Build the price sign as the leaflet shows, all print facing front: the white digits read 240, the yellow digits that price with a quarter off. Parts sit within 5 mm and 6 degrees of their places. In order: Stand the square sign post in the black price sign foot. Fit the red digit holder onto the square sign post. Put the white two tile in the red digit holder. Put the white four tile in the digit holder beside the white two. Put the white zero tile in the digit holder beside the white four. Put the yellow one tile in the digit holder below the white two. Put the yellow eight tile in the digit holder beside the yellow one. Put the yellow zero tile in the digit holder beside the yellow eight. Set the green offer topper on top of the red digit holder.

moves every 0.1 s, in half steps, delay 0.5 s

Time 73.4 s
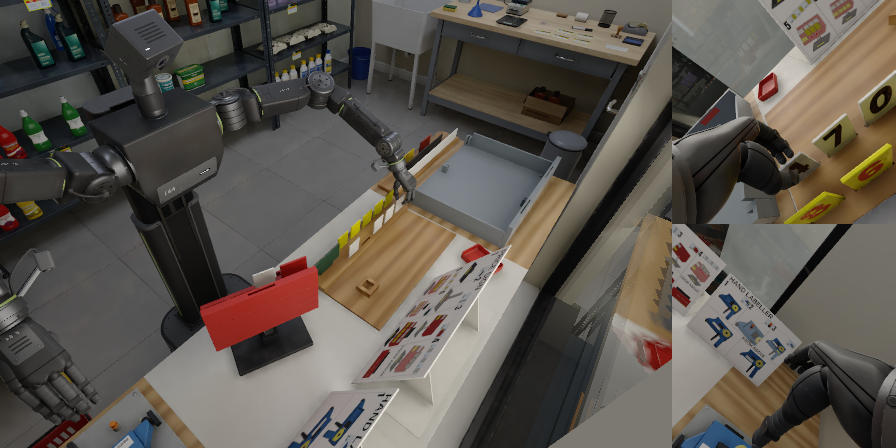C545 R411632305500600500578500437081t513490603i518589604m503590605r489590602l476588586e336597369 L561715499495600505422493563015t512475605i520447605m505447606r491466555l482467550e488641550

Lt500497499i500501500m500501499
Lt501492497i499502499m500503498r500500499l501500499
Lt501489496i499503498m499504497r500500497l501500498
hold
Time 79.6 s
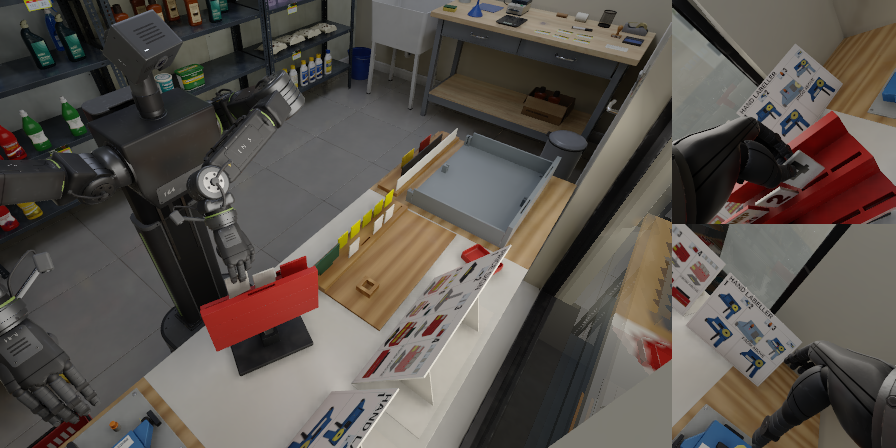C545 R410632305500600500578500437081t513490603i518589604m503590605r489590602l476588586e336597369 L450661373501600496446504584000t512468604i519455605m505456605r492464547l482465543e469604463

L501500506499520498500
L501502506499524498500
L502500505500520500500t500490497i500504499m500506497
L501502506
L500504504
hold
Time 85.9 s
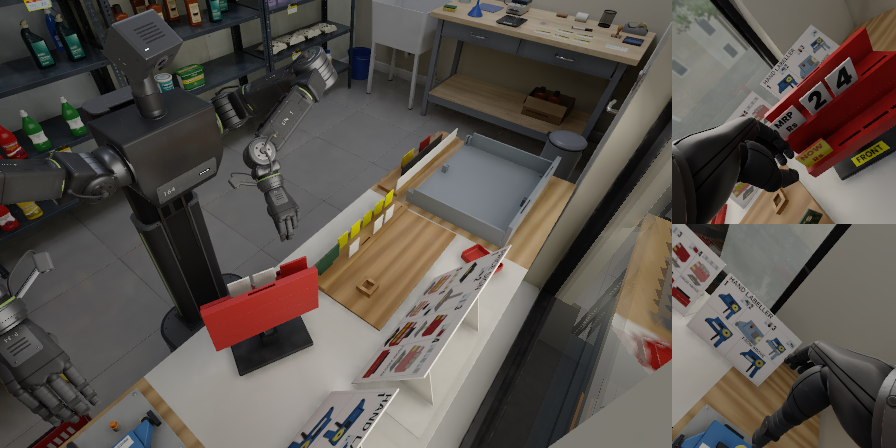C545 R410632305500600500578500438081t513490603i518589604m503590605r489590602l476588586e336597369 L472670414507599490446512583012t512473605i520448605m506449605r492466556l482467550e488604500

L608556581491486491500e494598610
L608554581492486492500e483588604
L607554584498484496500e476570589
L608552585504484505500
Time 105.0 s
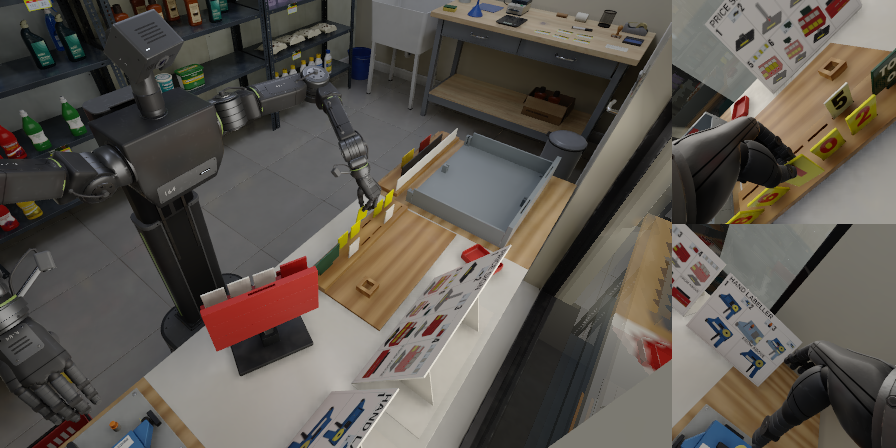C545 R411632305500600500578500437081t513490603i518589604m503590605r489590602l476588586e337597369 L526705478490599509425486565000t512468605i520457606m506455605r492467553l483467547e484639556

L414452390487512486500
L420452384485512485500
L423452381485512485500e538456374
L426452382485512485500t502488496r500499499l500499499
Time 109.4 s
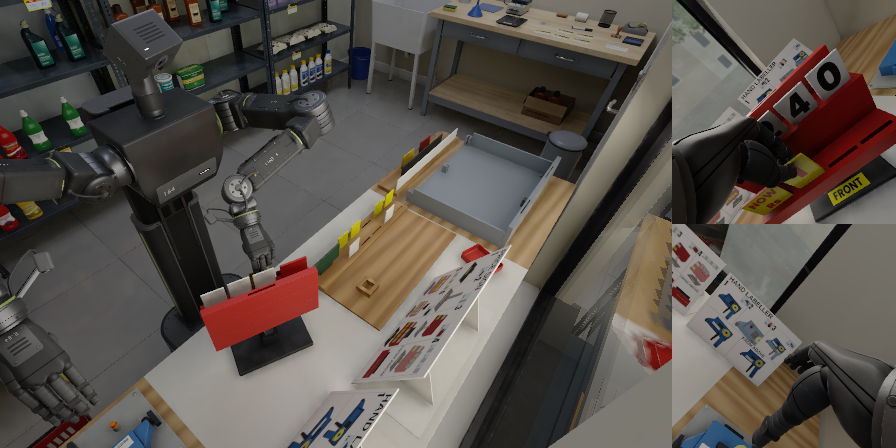C545 R410632305500600500578500437081t513490603i518589604m503590605r489590602l476588586e336597369 L457681391507599485452516586000t512468605i520457606m505456606r491464547l482465543e488622477

L504518498489500496500
L503518501489500496500
L501512502
hold
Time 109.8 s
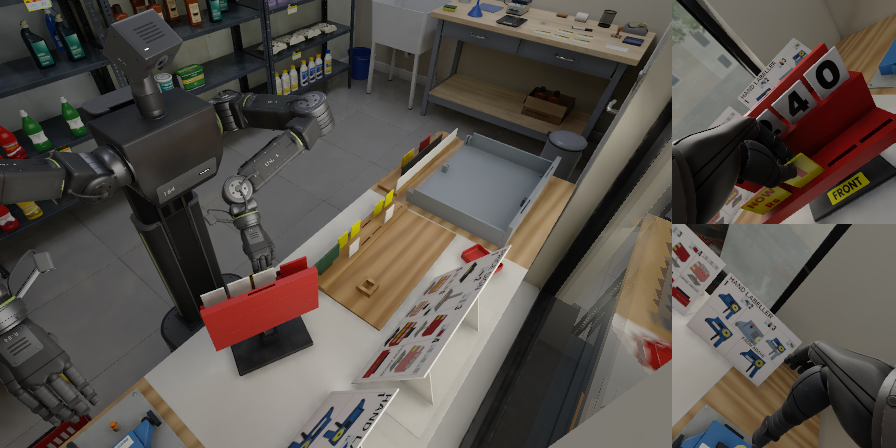C545 R410632305500600500578500437081t513490603i518589604m503590605r489590602l476588586e336597369 L457682391507599485452516586000t512468605i520457606m505456606r491464547l482465543e488623477

L499502503
hold
hold
hold
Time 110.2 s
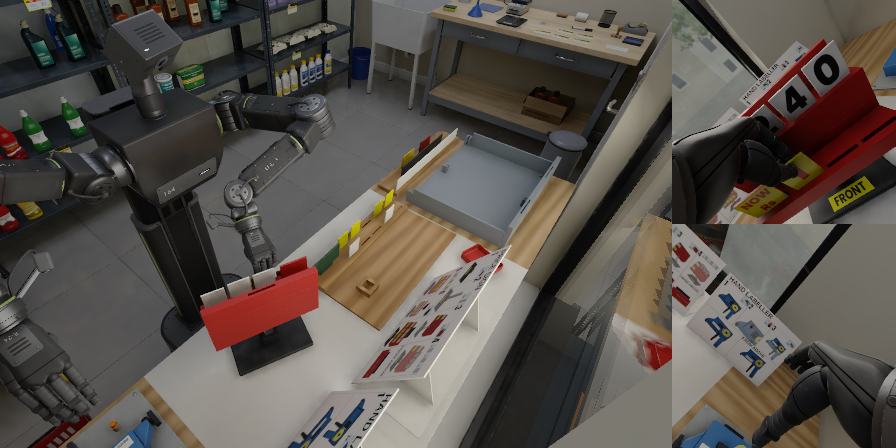C545 R410632305500600500578500437081t513490603i518589604m503590605r489590602l476588586e336597369 L458685391509598480452522585000t513468605i520456606m506456606r491464547l482465543e488625476

Lt501494498i499503499m499503498
L500498504501500502500t500501500i500501500m500501500
L498486505506500504500i500499500m500499500
L499472507514500507500t500502500i500498500m500498500
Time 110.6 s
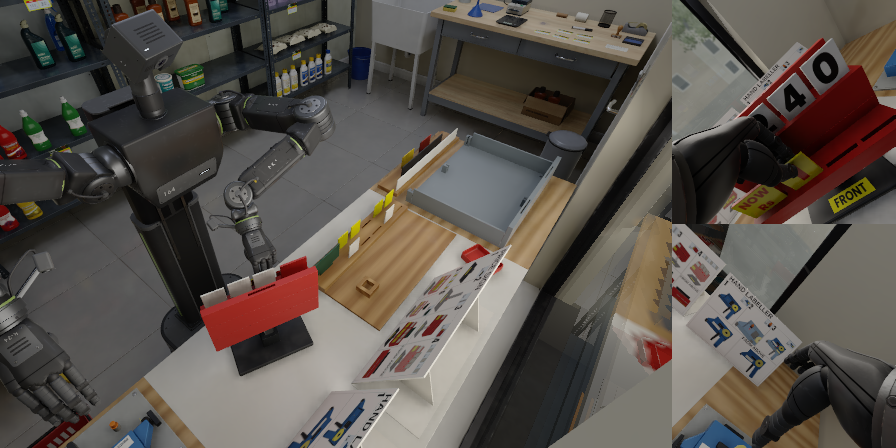C545 R410632305500600500578500437081t513490603i518589604m503590605r489590602l476588586e336597369 L458685390509597479452523585000t513468605i520456606m506456606r491464547l482465543e489626476

L499456507524500509500t500502500i500497500m500498500
L501444506531500515500t500502500i501493501m500497500
L501438508538500516500t500505499i501489499m500493499r500500501l500501502e481448496
L508440514539500520500t500503499i500492499m500495499r500502505l501502503e484456498
L531460541531498515500t500501499i500494499l500501503e504470529
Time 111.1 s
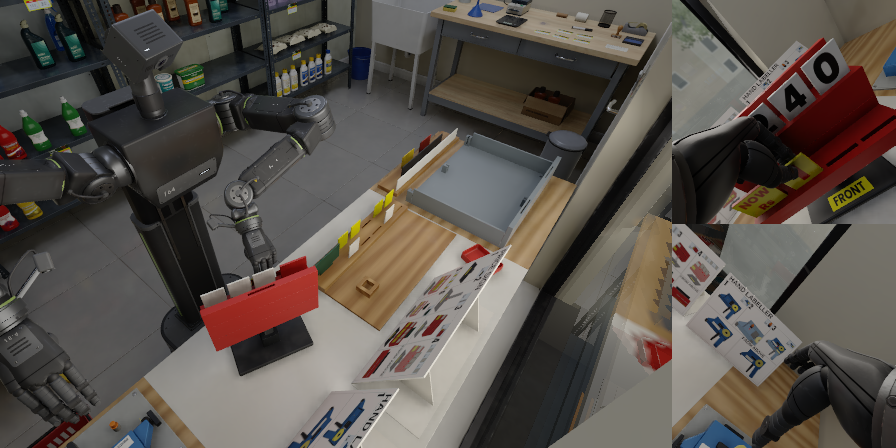C545 R410632305500600500578500437081t513490603i518589604m503590605r489590602l476588586e336597369 L457684391508598481452521585002t513470605i520456606m506455606r491464547l482465543e489625477

L558486571518494512500t500499500i500499500m499499500r500501503
L581510598510490507500t500498500r500500502l500500501
L590524609506490504500r500500502l500500501
L593532612505490502500l500500501e540522616
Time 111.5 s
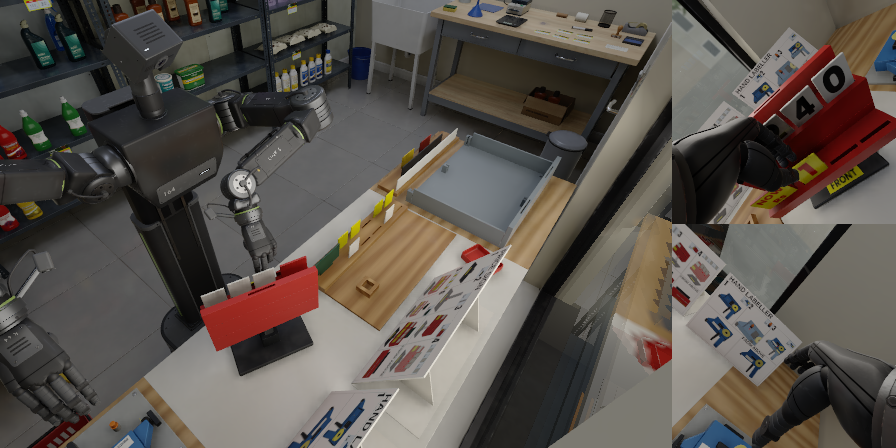C545 R410632305500600500578500437081t513490603i518589604m503590605r489590602l476588586e336597369 L458676392501600498451502587011t513474605i520451607m506450606r491465548l482466544e487619477

L593534610503490503500r500500502l500500501e533526619
L593534610503490503500r500500502l500500501e524528618
L593532610503490503500l500500501e517532622
L593532612505490502500l501500501e508530621
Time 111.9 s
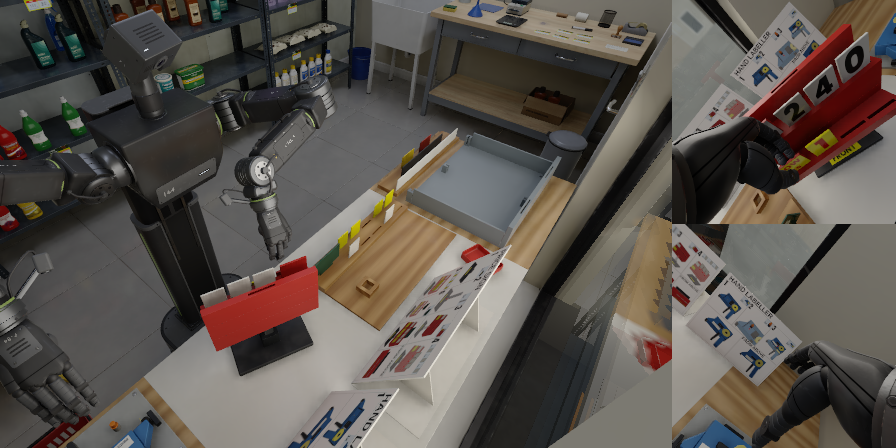C545 R410632305500600500578500437081t513490603i518589604m503590605r489590602l476588586e336597369 L466674403494599509448489585013t513474604i520448606m505448605r492466552l482466546e490616485

L593532612505490502500l501501502
L593532612505490502500l500500501
L593532612505490502500l500500501
L593532610505490502500l500500501
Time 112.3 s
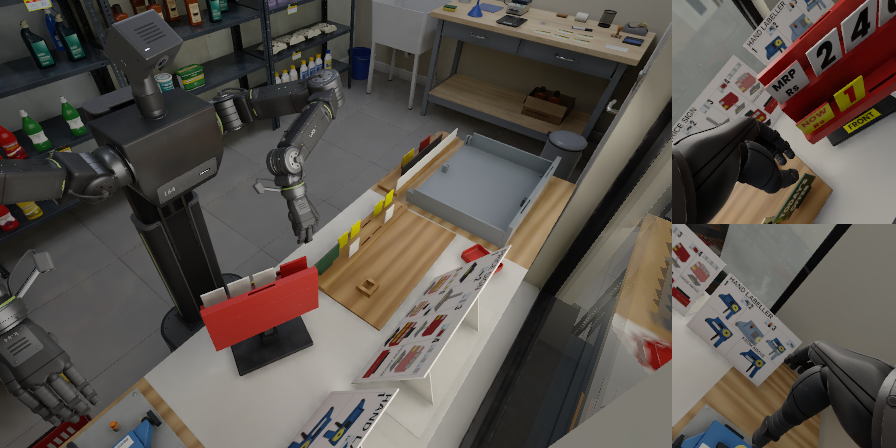C545 R410632305500600500578500437081t513490603i518589604m503590605r489590602l476588586e336597369 L482679421491599511444486581012t513473604i520448606m505448605r492466555l481467548e496620505

L593530610506490504500e476530589
L593530610506488504500e473526582
L593530610506488504500e472524574
L593530610505490502500e473526562
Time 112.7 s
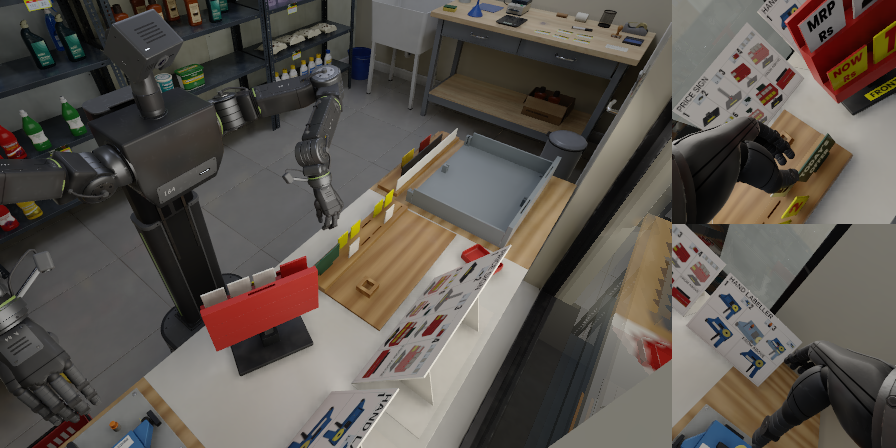C545 R410632305500600500578500437081t513490603i518589604m503590605r489590602l476588586e336597369 L497685439489599512439484578012t513473604i520448606m505448605r492466555l482467549e496625525

L593530610505490502500e474526555
L593530610505490502500e475518546
L593532610505490502500
L593530610503490503500
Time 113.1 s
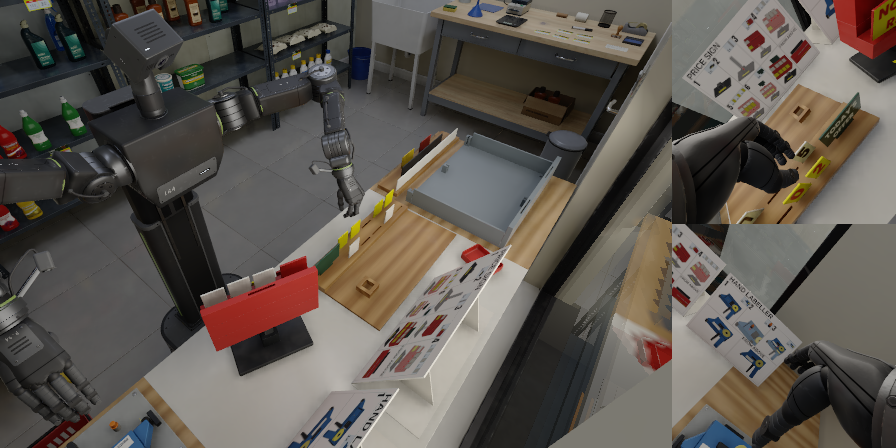C545 R411632305500600500578500437081t513490603i518589604m503590605r489590602l476588586e336597369 L512690458486598514435480574012t513473604i520448606m505448605r492466555l482467550e492631541

L592530608505490502500
L590530609505490502500
L588528605505490502500
L576526591504490500500
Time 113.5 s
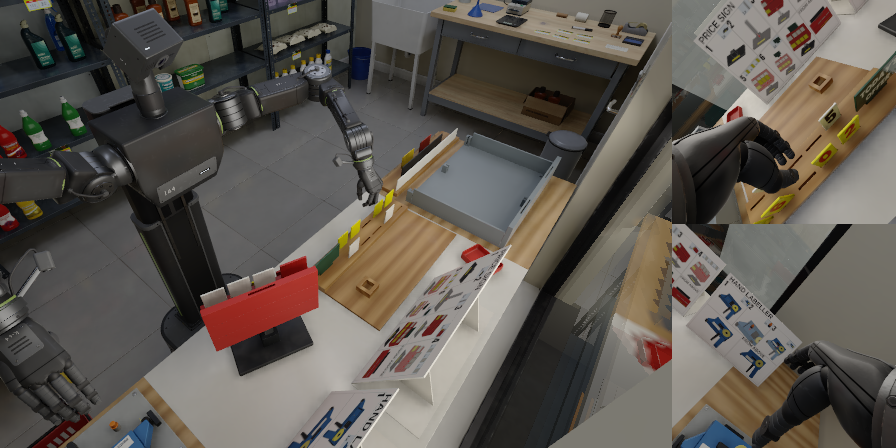C545 R411632305500600500578500437081t513490603i518589604m503590605r489590602l476588586e336597369 L527695476483597516432477569012t513473604i520448606m505448605r492466555l482467550e487635551

L560524572
L537524545502496499500
L519524522
L506518508
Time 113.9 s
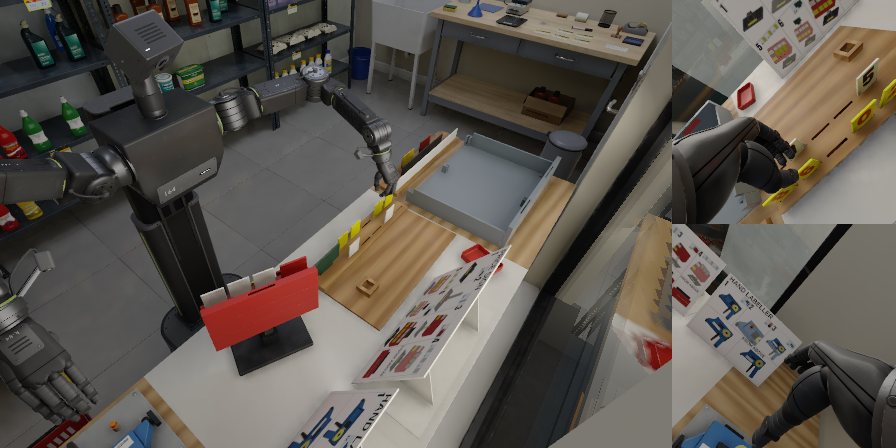C545 R411632305500600500578500437081t513490603i518589604m503590605r489590602l476588586e337598369 L543700494480596517429474565012t513473604i520448606m505448605r492466555l482467550e485638555

hold
hold
hold
hold
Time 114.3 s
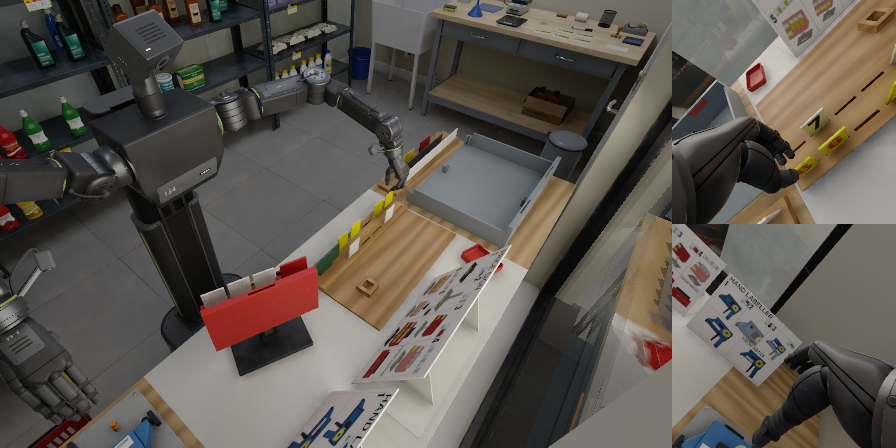C545 R411632306500600500578500437081t513490603i518589604m503590605r489590602l476588586e337598369 L552705505478596517426472562012t513473604i520448606m505448605r492466555l482467550e485639555

hold
hold
L497498497
hold
hold
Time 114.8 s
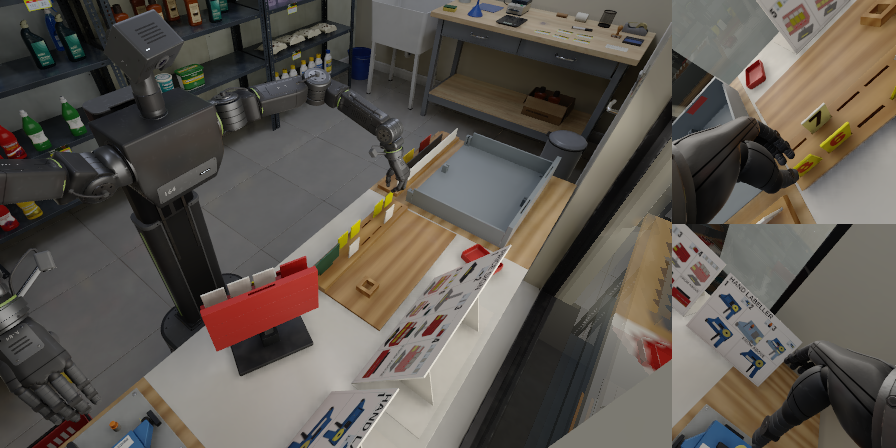C545 R411632305500600500578500437081t513490603i518589604m503590605r489590602l476588586e337598369 L553707506479596518426472562012t513473604i520448606m505448605r492466555l482467550e486640554

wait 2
L496514502500498500500t500502500i500498500m500499500
L497530503
L497540503
L497540503m500499500e509504490
L498528501e507500490
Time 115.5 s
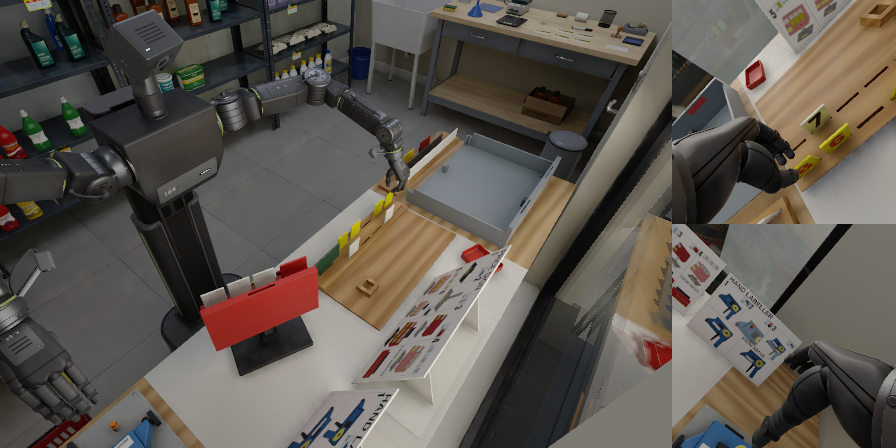C545 R411632305500600500578500437081t513490603i518589604m503590605r489590602l476588586e337598369 L553707505479596518426472562012t513473604i520448606m505448605r492466555l482467550e486640554

hold
hold
hold
L498498501
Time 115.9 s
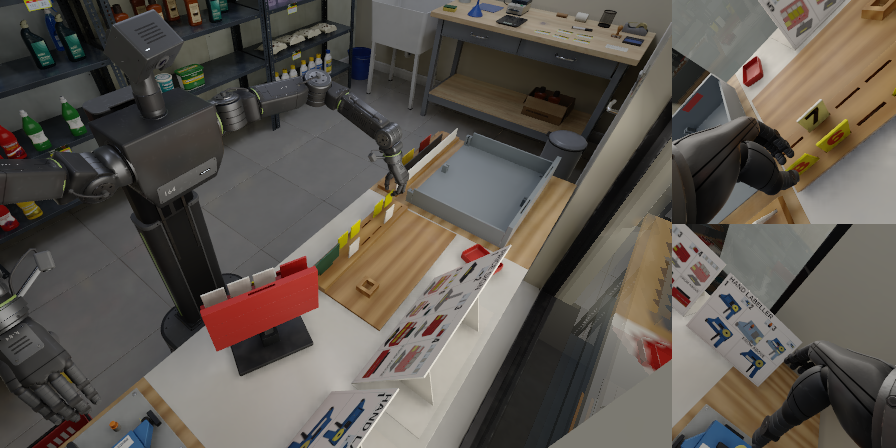C545 R411632305500600500578500437081t513490603i518589604m503590605r489590602l476588586e337598369 L552711506478596517426472561015t513475604i520447606m505447605r492466555l482467550e486641553

hold
Lt500495500i500507500m500505500
hold
Lt500495500i500507499m500505500
Lt500496500i500507499m500505500
Lt500496500m500505500
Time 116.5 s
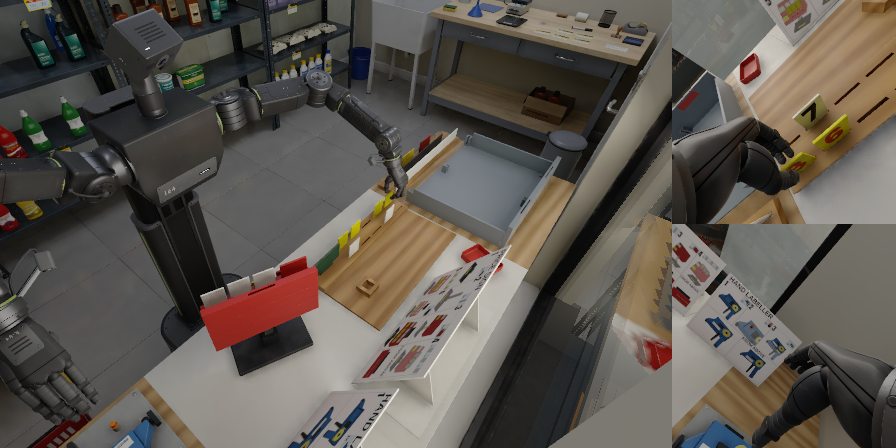C545 R411632305500600500578500437081t513490603i518589604m503590605r489590602l476588586e336597369 L552714506478596518426472561016t513475604i520447606m505446605r492466555l482467550e487641552

Lt500501500i500501500m500506500
Lt500496499i499502499m500501499
Lt501491497i498504498m500502498r500500498l500500498
Lt501488496l501500498
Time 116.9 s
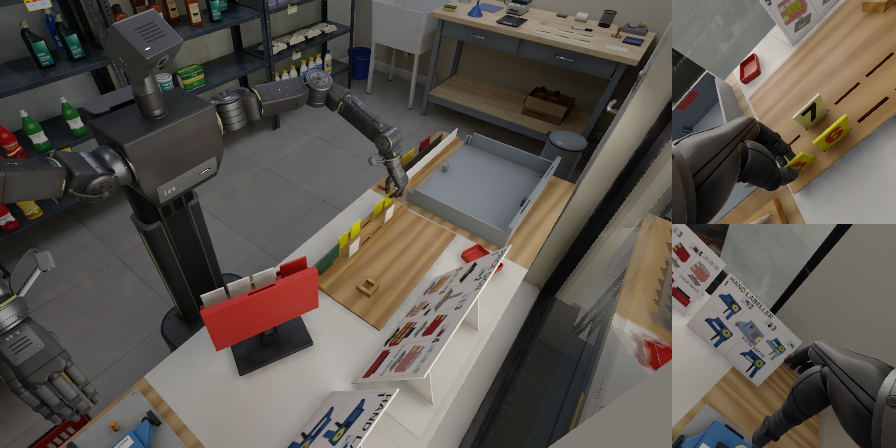C545 R411632305500600500578500437081t513490603i518589604m503590605r489590602l476588586e336597369 L552714506478596518426472561005t513470604i520454606m505452605r492466555l482467550e487641552

Li499505498m500503498r500500497
L498488501m500504498l501499498
L498470501t501491497i499506498r500500498
L489452496r500500498l500500498
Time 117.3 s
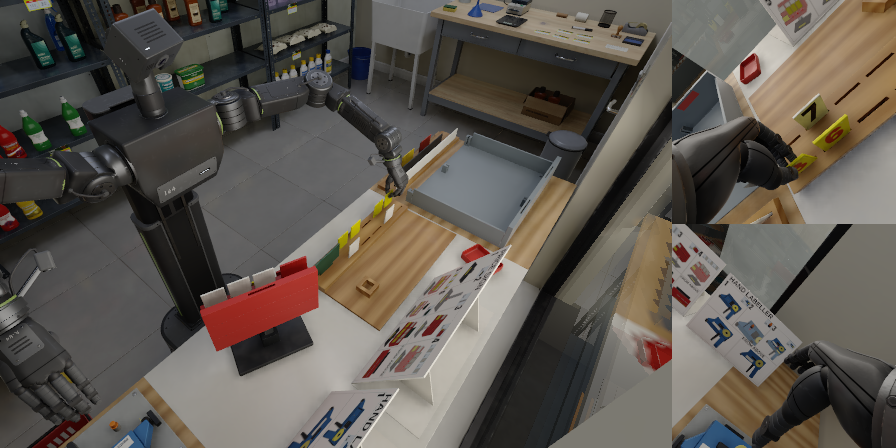C545 R411632305500600500578500437081t513490603i518589604m503590605r489590602l476588586e336597369 L552714506478596518426472561002t513470605i520456605m505455606r492466555l482467550e487641552

L475444487499502498500
L448448471499504498500r500500498l500500498
L419456451497508497500
L397464436497508497500r500500498l500499498
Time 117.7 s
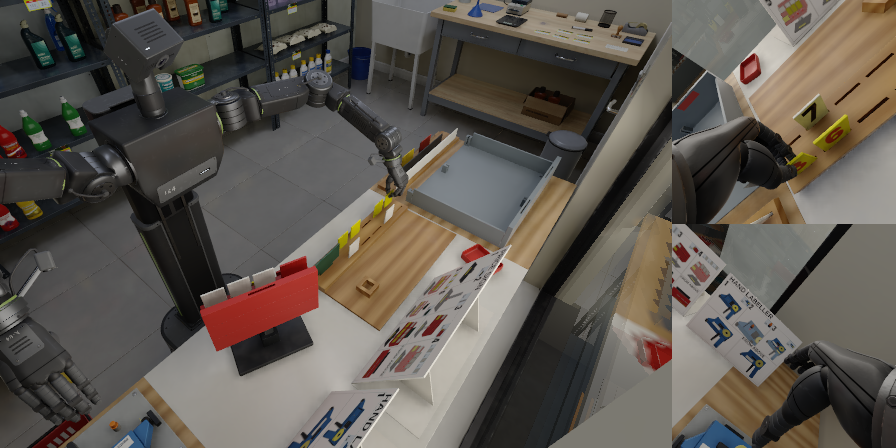C545 R411632305500600500578500437081t513490603i518589604m503590605r489590602l476588586e336597369 L553714506479596517426472561001t513468604i521455605m506455605r492466552l482467547e487641552

L384468427495510498500
L382470421495510498500
L382470417495512498500r500499499l500499499
L387470412494510496500
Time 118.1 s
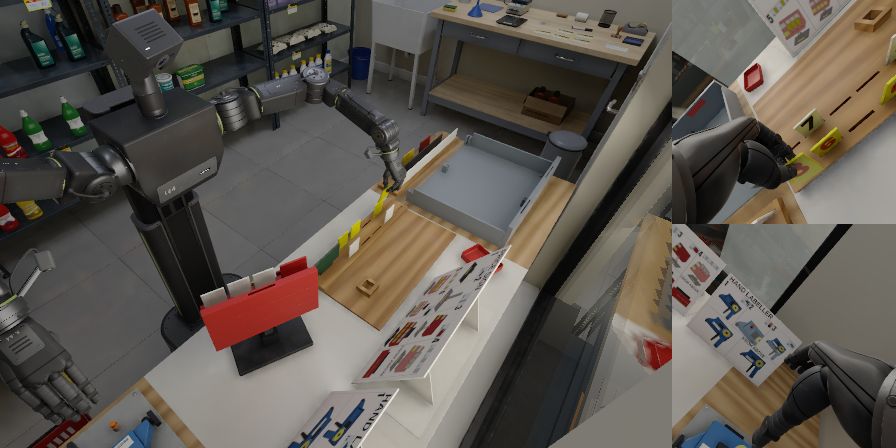C545 R411632306500600500578500437081t513490603i518589604m503590605r489590602l476588586e336597369 L548705503480596517426473562000t513468604i520456605m506455605r492466550l482466545e485639556

Re503500501 L391468408492510497500e515486480
L396468404491510495500e525480467
L401464400490510493500r500499499e533474450
L405464395490510491500
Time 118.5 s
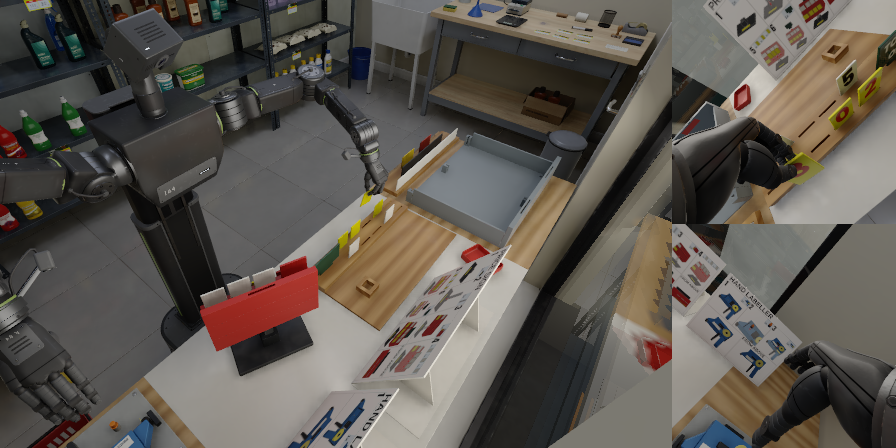C545 R411632305500600500578500437081t513490603i518589604m503590605r489590602l476588586e337597369 L530700490483597516429477567000t513468604i520456605m506455605r492467549l482466544e481640561

L410464391489510490500
L414464390489510490500
L416464389489510490500
L417464388487508490500e540462388
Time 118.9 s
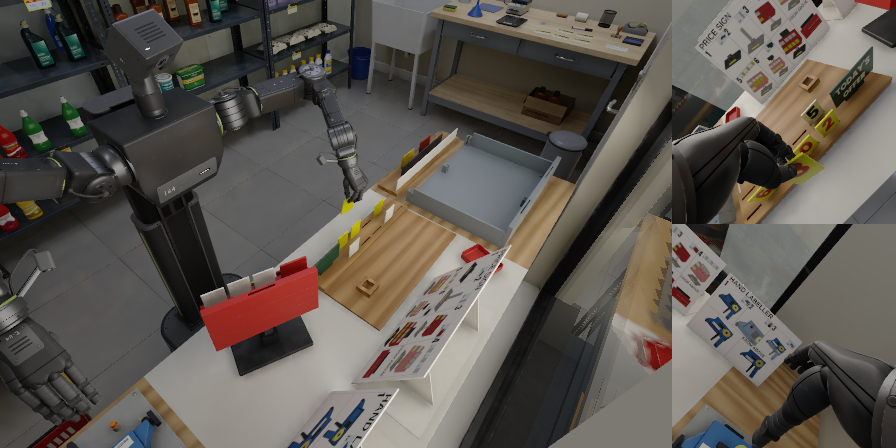C545 R411632305500600500578500437081t513490603i518589604m503590605r489590602l476588586e337597369 L513695475487598513432482571000t513468604i520456605m506455605r492466548l482465543e482638559

L416462389487508490500e533462378
L416464389489508490500e527458374
L415464391490510491500e516462368
L413464392493510494500
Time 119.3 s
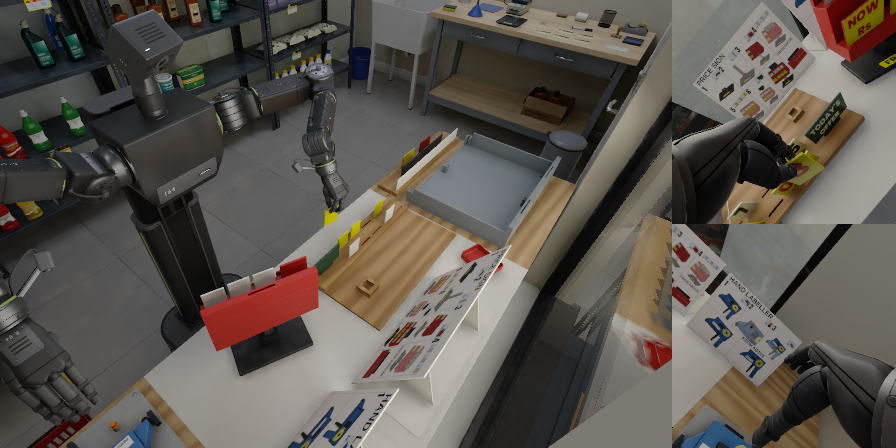C545 R411632305500600500578500437081t513490603i518589604m503590605r489590602l476588586e337597369 L499689456494599509435490576000t513468604i520456605m506455605r492465547l482465543e489633548

L413462392495510498500
L411462393498508501500e482454361
L410462396500508504500e466444364
L410464396502508504500e458446370
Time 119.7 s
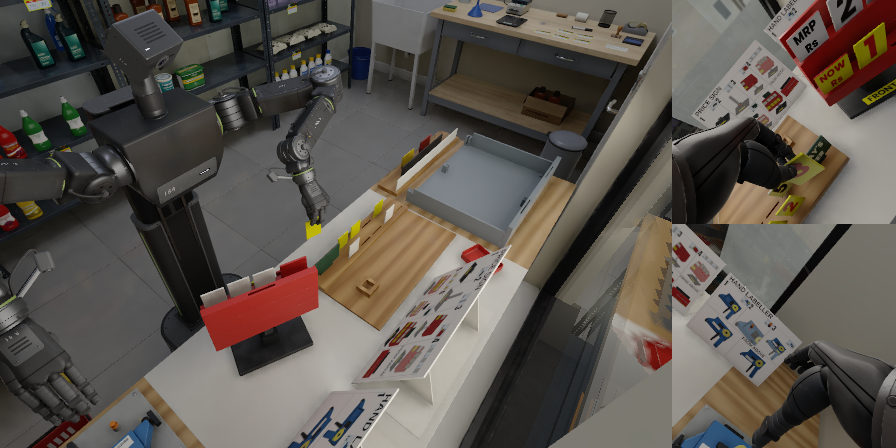C545 R411632305500600500578500437081t513490603i518589604m503590605r489590602l476588586e337597369 L486683437501600503439498579000t513468604i520456605m506455605r492465547l482465543e496627529

L409464398502508504500e452462377
L409464398502510504500e445472382
L409462398500510504500e435472389
L413468403e433478398
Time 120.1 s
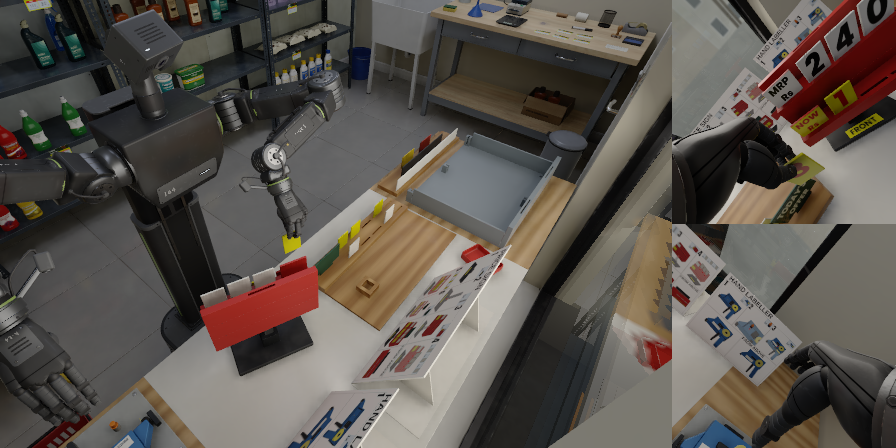C545 R411632305500600500578500437081t513490603i518589604m503590605r489590602l476588586e337597369 L472677419502600501443500582000t513468604i520456605m506455605r492465547l482465543e496621506

L419478411494508501500e438490409
L437498432485506496500e455504433
L462520458474504490500e476510460
L484536483470502487500
